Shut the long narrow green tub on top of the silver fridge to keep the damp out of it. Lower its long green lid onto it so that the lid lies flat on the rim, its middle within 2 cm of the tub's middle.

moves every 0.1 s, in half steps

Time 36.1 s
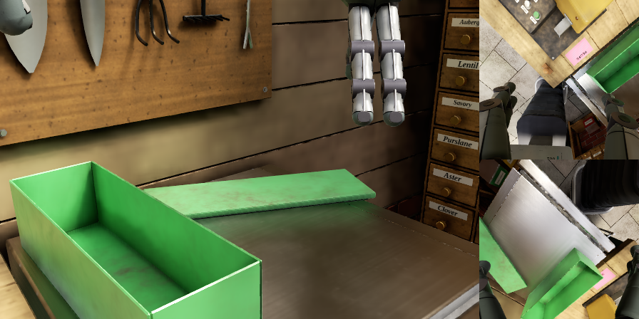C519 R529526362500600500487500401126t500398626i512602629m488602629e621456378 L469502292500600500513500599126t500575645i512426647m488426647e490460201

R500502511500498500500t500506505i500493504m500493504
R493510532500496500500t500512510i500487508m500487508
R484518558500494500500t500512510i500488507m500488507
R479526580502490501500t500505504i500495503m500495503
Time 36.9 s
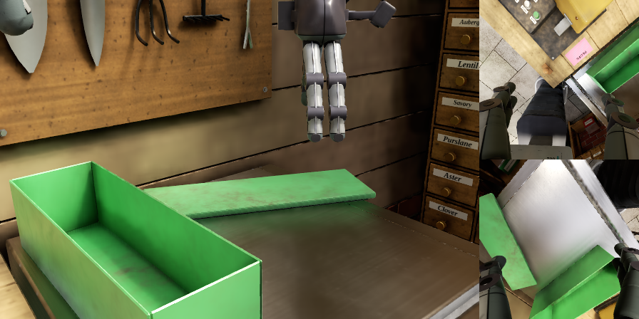C519 R521537390500600500499500400126t500413638i512586639m488586639e614461386 L469502292500600500513500599126t500575645i512426647m488426647e490460201

R476536592502490501500t500499500i500501500m500501500
R474538591502488501500i500501500m500501500
R474540591502488501500
R475540589502490501500e461550536
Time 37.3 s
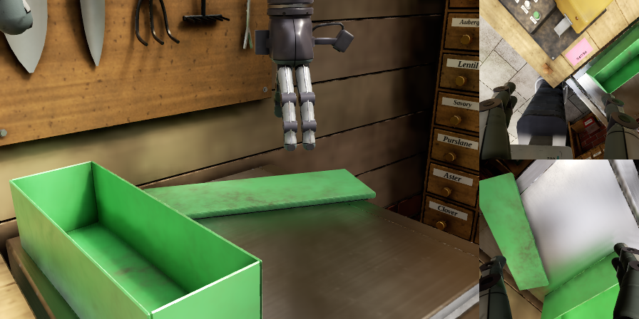C519 R515546411500600499507499400126t500412638i512587639m488587639e606468393 L469502292500600500513500599126t500575645i512426647m488426647e490460201

R477542590502490501500
R478544588502488501500
R476548586502488501500
R477550584502488501500
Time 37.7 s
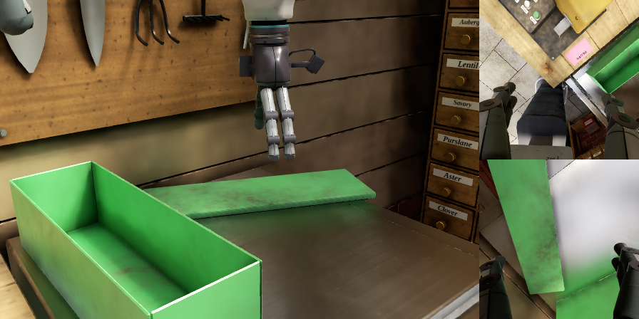C519 R510556431500600499515499401126t500412638i512587639m488587639e597479400 L469502292500600500513500599126t500575645i512426647m488426647e490460201

R479556574502490501500
R483558560501492503500
R490546539501494503500
R497530516
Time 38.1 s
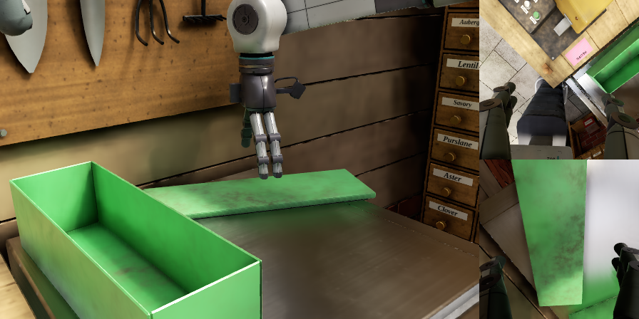C519 R506569445500600499522499402126t500412638i512587639m488587639e589492403 L469502292500600500513500599126t500575645i512426647m488426647e490460201

R501514503
hold
hold
hold
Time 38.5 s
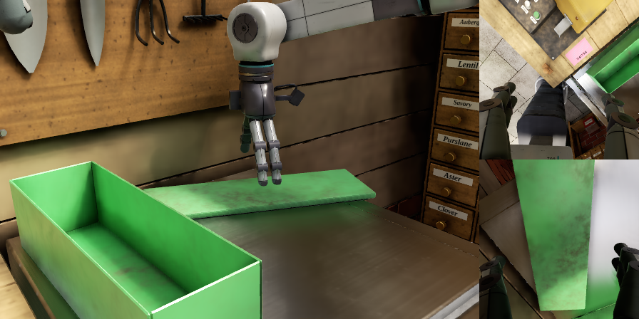C519 R506571445500600500522500402126t500412638i512587639m488587639e589493404 L469502292500600500513500599126t500575645i512426647m488426647e490460200

hold
hold
hold
R502492494
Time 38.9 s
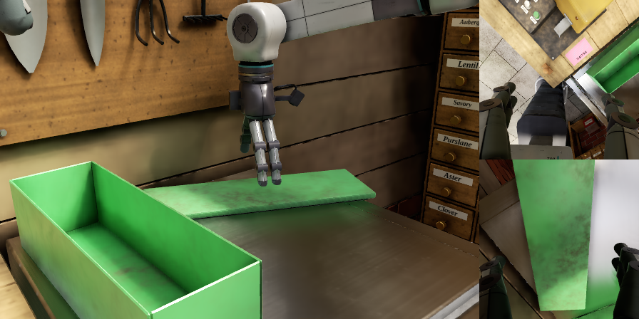C519 R506571445500600500522500402126t500412638i512587639m488587639e589493404 L469502292500600500513500599126t500575645i512426647m488426647e490460201

hold
hold
R503494497
hold
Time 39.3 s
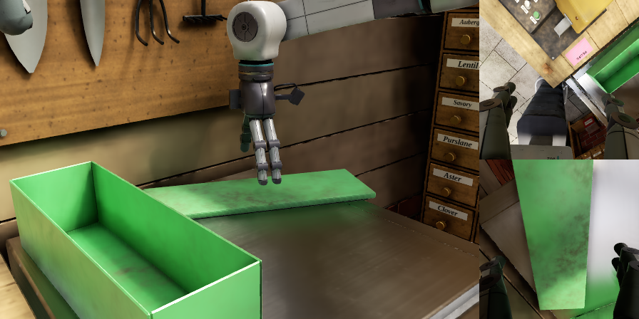C519 R506571445500600500522500402126t500412638i512587639m488587639e589493403 L469502292500600500513500599126t500575645i512426647m488426647e490460201

R503496497t500505503i500498501m500498501
R503512499t500509506i500494504m500494504
R503530499503500499500t500509505
R503544499t500507504i500495503m500495503
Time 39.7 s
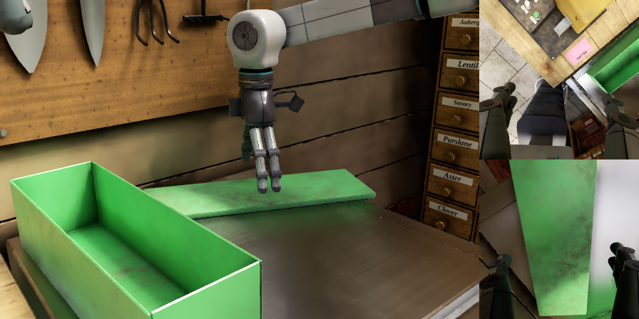C519 R506576445500600501522501402126t500420643i512582642m488582642e588494404 L469502292500600500513500599126t500575645i512426647m488426647e490460201

R503550499t500506502i500495503m500495503
R503542499t500503502i500495503m500495503
R502530496t500502501i500495503m500495503
R503512497i500495503m500495503
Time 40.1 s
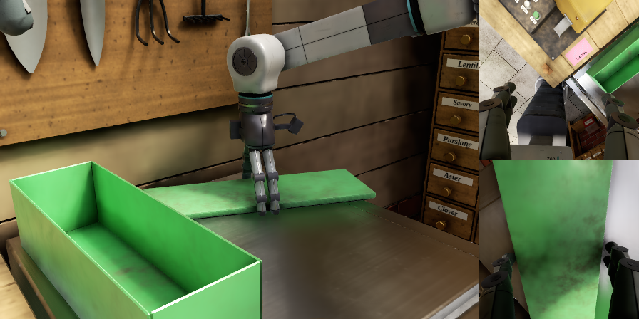C519 R506584445500600500522500402126t500424645i512577645m488577645e587498404 L469502292500600500513500599126t500575645i512426647m488426647e490460201

R503502497t500503501i500495502m500495502
Ri500494501m500494501
Rt500503500i500495500m500495500
Rt500500501i500499500m500499500
Rt500510504i500494503m500494503
Rt500520506i500487505m500487505
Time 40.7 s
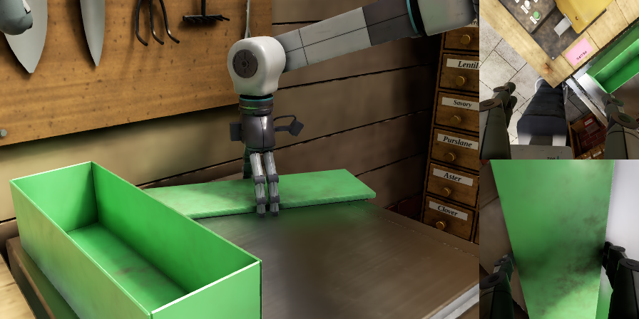C519 R506585445500600501522501402126t500425646i512572647m488572647e587498404 L469502292500600500513500599126t500575645i512426647m488426647e490460201

Rt500525506i500482505m500481505
Ri500481505
Rt500523505i500480504m500480504
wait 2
R505484493
R509468489
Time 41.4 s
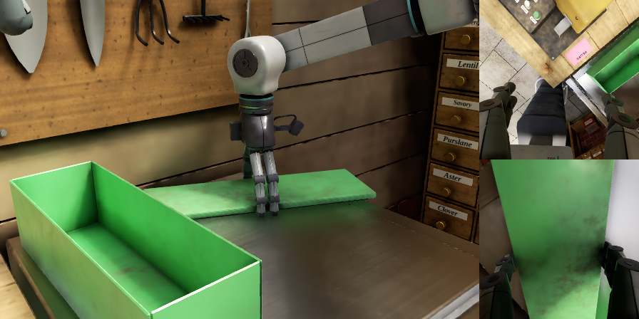C519 R506584445500600501522501402126t500427646i512570647m488570647e587497404 L469502292500600500513500599126t500575645i512426647m488426647e490460201

R515448480
R520432469500502500500
R520418458500512500500
R519416450500524500500e532450486
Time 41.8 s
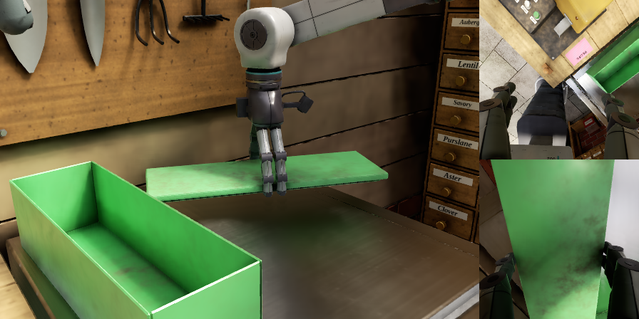C519 R509571439500600501518501402126t500427646i512570647m488570647e593485402 L469502292500600500513500599126t500575645i512426647m488426647e490460201

R513418438498532499500e529454484
R503424432497534501500e519462486
R488436425498534499500
R475444420500534500500
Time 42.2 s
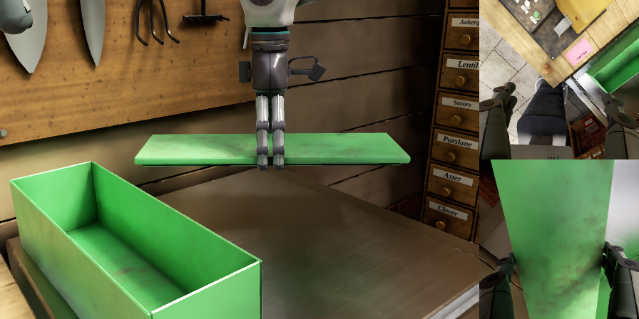C519 R510556425500600500494500400126t500427646i512570647m488570647e598475398 L469502292500600500513500599126t500575645i512426647m488426647e490460201

R464456417500536500500
R454466419500536500500
R444476422498534499500
R440484427497532501500
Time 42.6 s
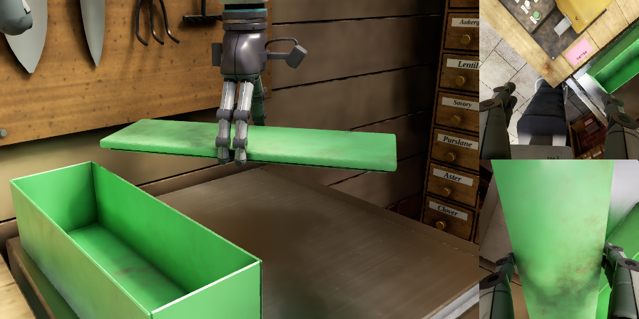C519 R500548408501600501468501405126t500427646i512570647m488570647e593478400 L469502292500600500513500599126t500575645i512426647m488426647e490460201

R451492442499526502500
R464494461500520500500
R473494471500516500500
R475494472499516502500
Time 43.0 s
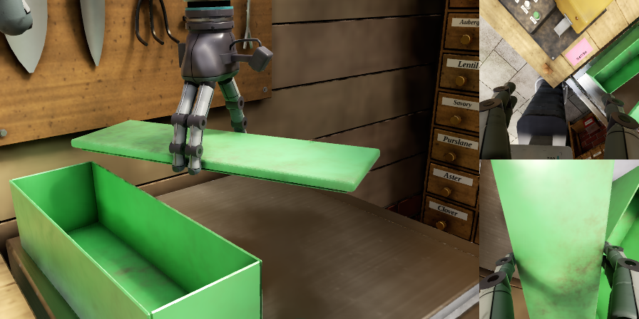C519 R490548399501600500452501412126t500427646i512570647m488570647e584489403 L469502292500600500513500599126t500575645i512426647m488426647e490460201

R466494464499518502500e456426486
R446496449499524502500e430390470
R430500440501532503500
R420504438501534503500
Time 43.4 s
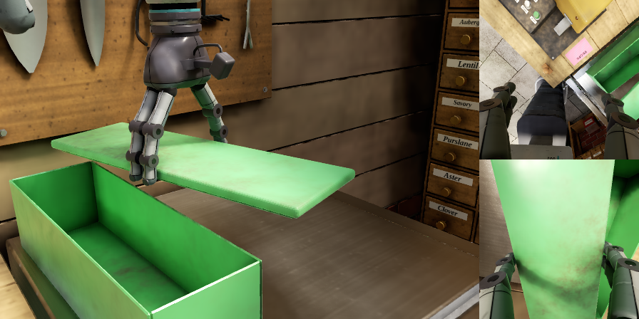C519 R479548389501600500437501423126t500427646i512570647m488570647e571471398 L469502292500600500513500599126t500575645i512426647m488426647e490460201

R423508441499530502500
R431506449499524502500
R442504458499514502500
R455502468499506502500
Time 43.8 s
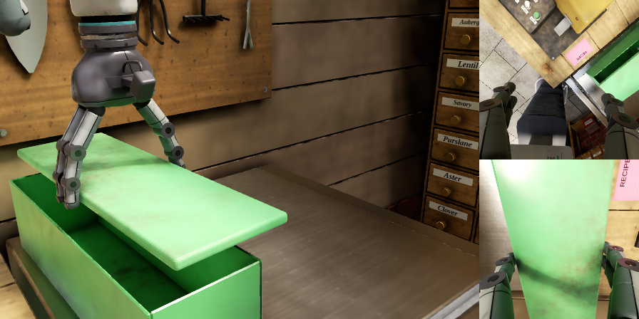C519 R463551378501600500424501435126t500427646i512570647m488570647e553463390 L469502292500600500513500599126t500575645i512426647m488426647e490460201

R474500480
R489496489
hold
hold
